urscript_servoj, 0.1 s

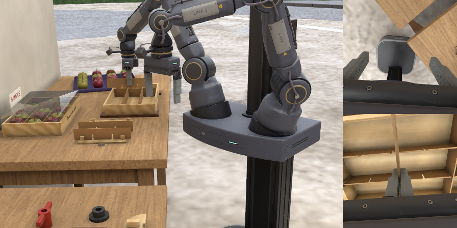R joints 68 9 -20 98 3 54 -44, 86 -613 111, 1 0 -100, -71 -70 -1, 2. L joints -39 34 -4 80 -14 77 39, 446 -9 233, 0 0 -100, 0 -100 0, 110. Torso joints 521. Base. Camera 1301 898 578, -67 -68 -31, -71 71 -3
servoj([1.1929, 0.1513, -0.3531, 1.7121, 0.0585, 0.9374, -0.7678]) # right
rq_move(249) # right
servoj([-0.6733, 0.6000, -0.0766, 1.4037, -0.2485, 1.3511, 0.6860]) # left
rq_move(0) # left
set_torso([0.521])
set_base([0.000, 0.000, 0.0000])

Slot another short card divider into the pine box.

servoj([1.2888, 0.2287, -0.3813, 1.6278, 0.1412, 0.9523, -0.9161]) # right
rq_move(254) # right
servoj([-0.6731, 0.5991, -0.0768, 1.4045, -0.2487, 1.3510, 0.6858]) # left
set_base([0.000, 0.000, 0.0003])
